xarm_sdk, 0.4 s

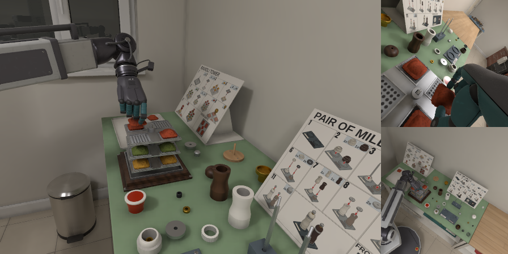R 512 265 178, -5 4 -100, 41 -91 -6, 17, tips 17 22 106, 17 76 105, 7 32 70, -8 28 64, -17 31 57. Base. Camera 633 -399 452, 6 92 -40, 100 -4 4
arm.set_servo_cartesian([511.7, 264.7, 178.1, -176.7, 1.7, 24.5])
arm.set_gripper_position(159)
arm.move_thumb(17.1, 21.8, 105.7)
arm.move_index(16.5, 76.0, 104.7)
arm.move_middle(6.7, 32.3, 69.8)
arm.move_ring(-7.6, 28.3, 64.0)
arm.move_little(-17.2, 30.7, 56.9)
base.move(0.0, 0.0, 0.0)

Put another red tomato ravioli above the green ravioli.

arm.set_servo_cartesian([524.2, 236.9, 164.0, -177.8, 1.8, 16.6])
arm.set_gripper_position(18)
arm.move_thumb(17.4, 31.8, 103.0)
arm.move_index(18.4, 66.5, 101.2)
arm.move_middle(6.7, 32.4, 69.8)
arm.move_ring(-7.8, 28.4, 62.4)
arm.move_little(-16.6, 30.8, 57.8)
